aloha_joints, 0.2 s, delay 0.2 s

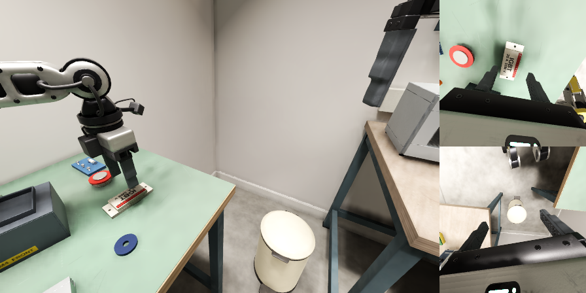R joints 155 35 -120 91 -40 103 -132, 361 -180 282, 0 0 -100, 0 100 0, 110. L joints 134 63 -123 113 -70 90 -159, 383 291 77, 0 0 -100, -39 -92 0, 61. Torso joints 230. Base. Camera 129 18 328, 85 17 -50, 19 -98 0
[2.344, 1.101, -2.148, 1.975, -1.217, 1.565, -2.767, 0.56, 2.711, 0.607, -2.094, 1.589, -0.691, 1.798, -2.307, 1.00, 0.230, 0.000, 0.000, 0.000]

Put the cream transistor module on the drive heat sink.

[2.255, 1.143, -2.111, 1.998, -1.288, 1.548, -2.781, 0.56, 2.710, 0.607, -2.094, 1.591, -0.691, 1.796, -2.306, 1.00, 0.230, 0.000, 0.000, 0.000]
